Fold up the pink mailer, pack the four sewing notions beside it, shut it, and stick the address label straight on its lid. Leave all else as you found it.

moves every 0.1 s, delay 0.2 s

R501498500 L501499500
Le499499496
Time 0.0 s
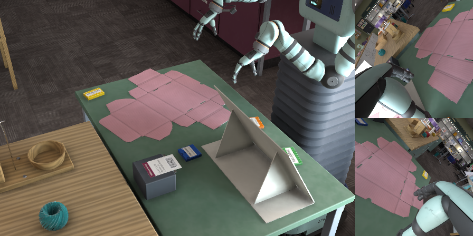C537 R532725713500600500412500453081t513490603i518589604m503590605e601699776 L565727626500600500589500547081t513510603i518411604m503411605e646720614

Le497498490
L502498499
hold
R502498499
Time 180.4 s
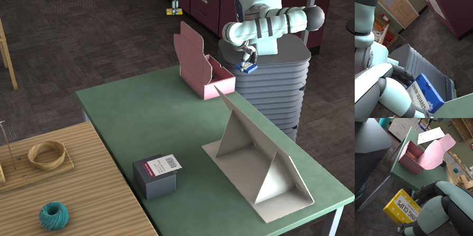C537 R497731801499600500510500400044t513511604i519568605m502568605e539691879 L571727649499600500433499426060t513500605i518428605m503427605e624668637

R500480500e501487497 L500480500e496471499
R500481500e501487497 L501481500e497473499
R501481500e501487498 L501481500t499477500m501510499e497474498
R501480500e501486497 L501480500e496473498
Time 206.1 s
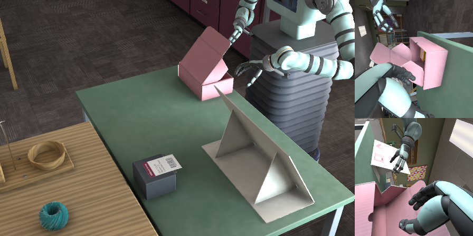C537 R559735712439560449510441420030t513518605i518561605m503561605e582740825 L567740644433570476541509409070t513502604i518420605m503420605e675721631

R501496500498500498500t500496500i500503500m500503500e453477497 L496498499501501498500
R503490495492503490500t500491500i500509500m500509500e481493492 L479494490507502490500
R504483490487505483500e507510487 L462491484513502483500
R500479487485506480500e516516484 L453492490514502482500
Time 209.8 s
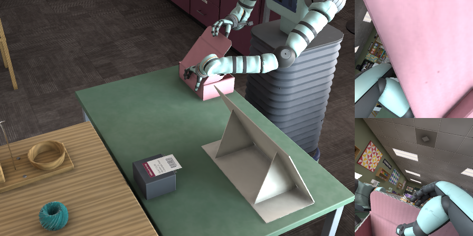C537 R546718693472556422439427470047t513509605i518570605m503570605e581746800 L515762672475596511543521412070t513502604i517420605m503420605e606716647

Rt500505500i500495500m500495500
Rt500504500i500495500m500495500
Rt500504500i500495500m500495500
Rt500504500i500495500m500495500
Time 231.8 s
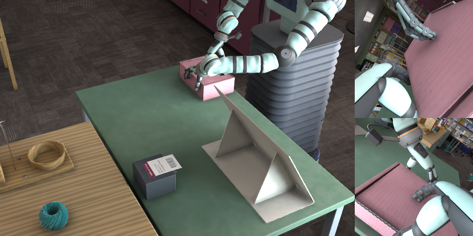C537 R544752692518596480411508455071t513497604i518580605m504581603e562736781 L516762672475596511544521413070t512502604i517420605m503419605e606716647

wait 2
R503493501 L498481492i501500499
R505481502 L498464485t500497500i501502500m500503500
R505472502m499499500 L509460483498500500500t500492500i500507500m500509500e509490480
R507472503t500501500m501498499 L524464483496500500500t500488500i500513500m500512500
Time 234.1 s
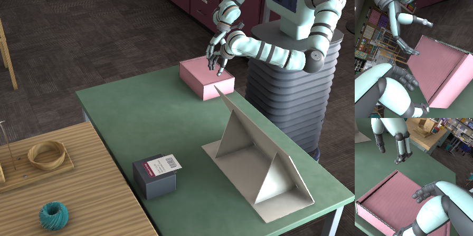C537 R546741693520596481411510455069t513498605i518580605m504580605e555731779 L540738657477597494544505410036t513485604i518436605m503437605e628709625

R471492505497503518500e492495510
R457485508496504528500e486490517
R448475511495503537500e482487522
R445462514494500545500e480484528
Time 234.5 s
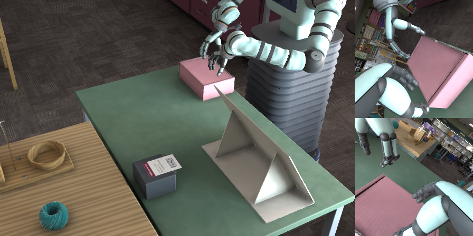C537 R533738694493597477410484459069t513498605i518580605m504580605e551729783 L540738657477597494544505410036t513485604i518436605m503437605e628709625

R450449515495495552500e478479534
R463439514497489558500e478473538
R483438513501483562500e479467542
R505446511508476563500e482462545
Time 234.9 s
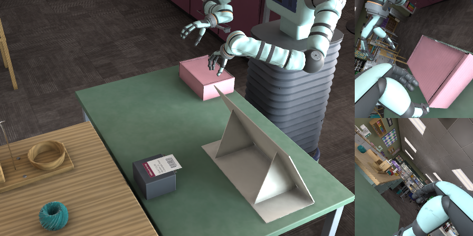C537 R511720699438572469441431458069t513498605i518580605m504581605e544722793 L539738657477597494544505410036t513485604i518436605m503437605e628709625

R524465510518471561500e486457547
R536493513528469558500e491452548
R536524522538470554500
R526550537547474549500
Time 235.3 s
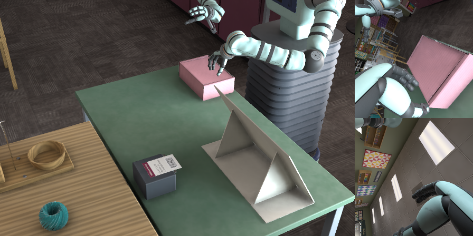C537 R515699703417507445534428439069t512498605i518580605m504581605e536706813 L539738657477597494544505410036t513485604i518436605m503437605e628709625

R509566555553481543500e511448543
R490569574556489539500e517449539
R473561589556497535500
R463545597552504533500e524456530
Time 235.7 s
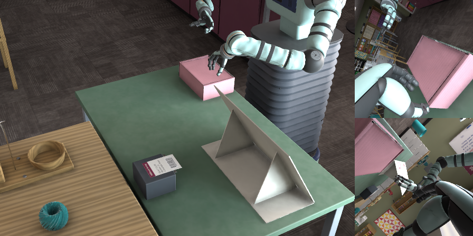C537 R522726727439509421577531444069t512498605i518580605m504581605e541679838 L539738657477597494544505410036t513485604i518436605m503437605e628709625

R460526599547508530500
R461509594540510527500
R467497583533510524500e523474515
R474489569527510520500
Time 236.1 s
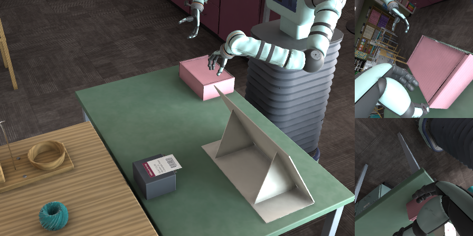C537 R507740764426526438548584477069t512498605i518580605m504581605e549665847 L539738658477597494544505410036t513485604i518436605m503437605e628709625

R482485552520509516500
R490488533512506511500
R496493516506503506500
hold
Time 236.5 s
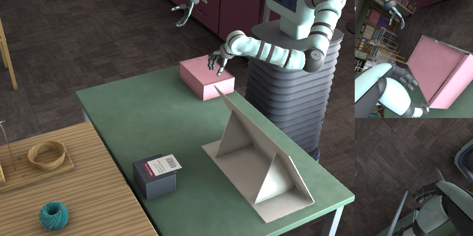C537 R496736793412521458520598507069t512498605i518580605m504581605e560655854 L539738658477597494544504410036t513485604i518436605m503437605e628709625

hold
hold
hold
hold
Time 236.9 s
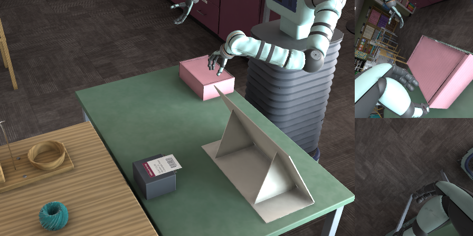C537 R495735795411521459519598509069t512498605i518580605m504581605e560655854 L539738657477597494544504410036t513485604i518436605m503437605e628709625

R501498499
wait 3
B501501502
B505504509
B510510520
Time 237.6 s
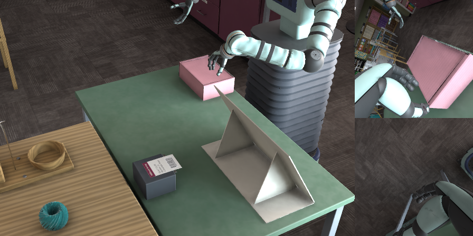C537 R495735794411521459519598509069t512498605i518580605m504581605e560655854 L539738657477597493544504410036t513485604i518436605m503437605e628709625

B516515531
R501498495 B521520542
B525525551
B529529559
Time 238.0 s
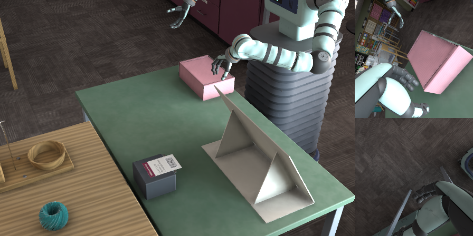C537 R490735777414520453518598510069t512498605i518580605m504581605e552655844 L544738644477597491550504414036t513485604i518436605m503437605e633709619

B532532566
B535535571
B537538575
B537539577
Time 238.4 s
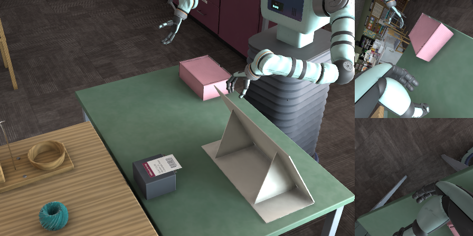C537 R480735723427521435516598514069t512498605i518580605m504581605e525655799 L562738605480597487568504427036t513485604i518436605m503437605e656709599

B537539577
B537538576
B536536573
B533534568
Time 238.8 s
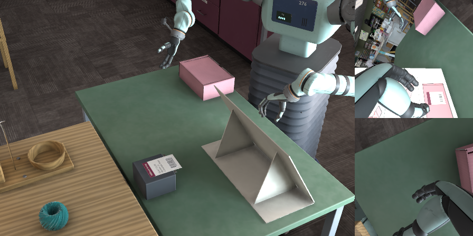C537 R483735671441521422513598517069t512498605i518580605m504581605e513655761 L587738571483597483581504442036t513485604i518436605m503437605e677709587

B530531562
B527526555
B523522546
B518517536
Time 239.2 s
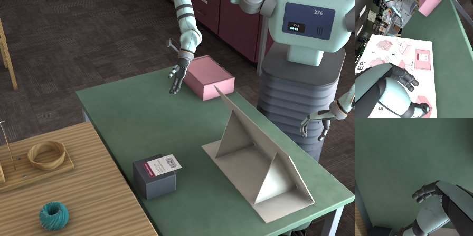C537 R496735621458521411509598519069t512498605i518580605m504581605e507655714 L618738545486597480591505460036t513485604i518436605m503437605e703709578

B512512525
B507507514
hold
hold
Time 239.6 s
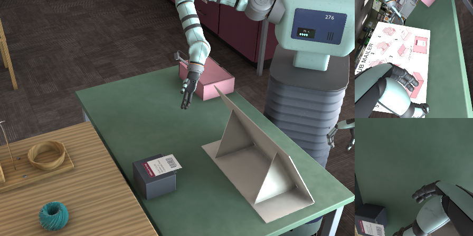C537 R506735598467521408507598520069t512498605i518580605m504581605e507655688 L635738535488597479595505469036t513485604i518436605m503437605e718709576

L499498502
hold
hold
hold
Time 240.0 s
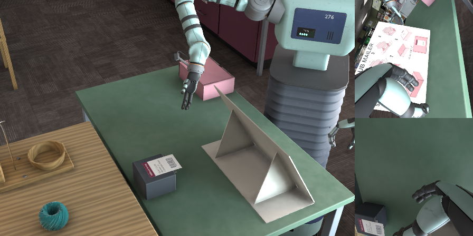C537 R505735598468521408507598519069t512498605i518580605m504581605e508655686 L635738535489597479595504469036t513485604i518436605m503437605e719709576

hold
hold
hold
R499506482498498501500t500503500i500495500m500495500
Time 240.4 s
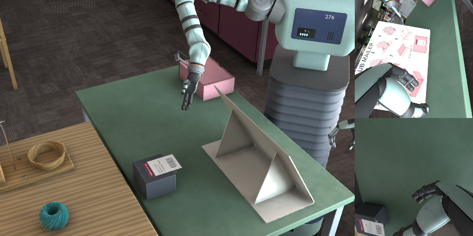C537 R506735598468521408507598520069t512498605i518580605m504581605e508655686 L635738535489597479595504469036t513485604i518436605m503437605e719709576

R497513463496496501500t500508500i500490500m500489500
R496516456496495501500t500510500i500489500m500488500
R496516456496495501500t500509499i500489500m500488500
R496515458495496501500t500509500i500489500m500490500
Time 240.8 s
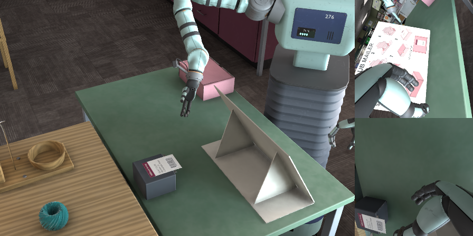C537 R504740585472516405505599516054t513505605i518572605m504571605e505663676 L635738535489597479595504469036t513485604i518436605m503437605e719709576

R497515459495496502500t500509500i500495500m500495500
R496516459496496502500t500503500i500496500m500496500
R495517458497497501500t500503500i500498500
R494519459m500499500
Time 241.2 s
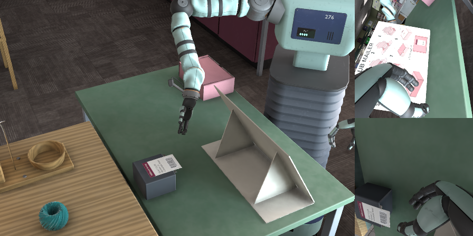C537 R502747568478510403502599510036t513514605i518563606m504563605e505672666 L635738535489597479595504469036t513485604i518436605m503437605e719709576

R494518462t501508499i500494499m500497500
R497510477t500502500i500499500m500499500
Rt500501500i500501500m499500500
Rm500501500
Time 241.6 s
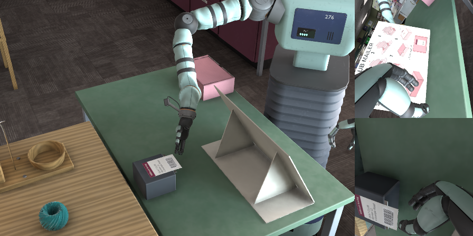C537 R500755551480508402502600508028t513519604i517558605m504560605e509682650 L635738535489597479595504469036t513485604i518436605m503437605e719709576

hold
R500499498
R497502483
R494504469
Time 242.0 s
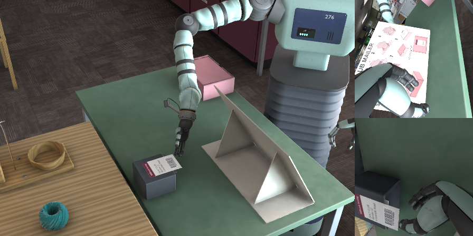C537 R499755550480508402502600508030t513518605i518561605m504560605e509683647 L635738535489597479595504469036t513485604i518436605m503437605e719709576

R495502468
R497498477
R498497489
hold
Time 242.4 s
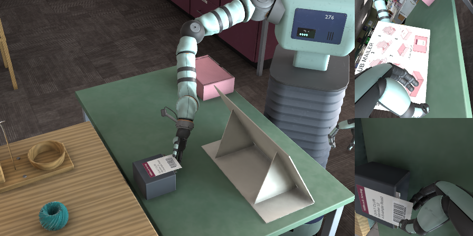C537 R497757539480509402502600508030t513518605i518561605m504560605e514684637 L635738535489597479595504469036t513485604i518436605m503437605e719709576

hold
Rt500504500i500497500m500497500
Rt500506500i500495500m500495500
Rt500506500i500495500m500495500
